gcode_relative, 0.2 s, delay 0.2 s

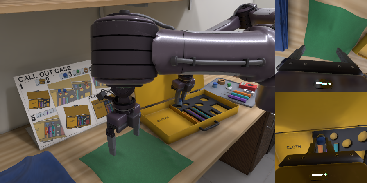R 494 -236 838, 14 -6 -99, -36 -93 1, 29. L 453 246 905, 0 0 -100, 0 -100 0, 110. Base. Camera 80 684 1365, 53 -72 -44, -80 -59 0

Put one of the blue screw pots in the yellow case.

T1 G91 G1 X0.2 Y0.5 Z-0.7 A0.0 B0.0 C0.0 S25.0
T2 G91 G1 X-0.1 Y-0.3 Z0.1
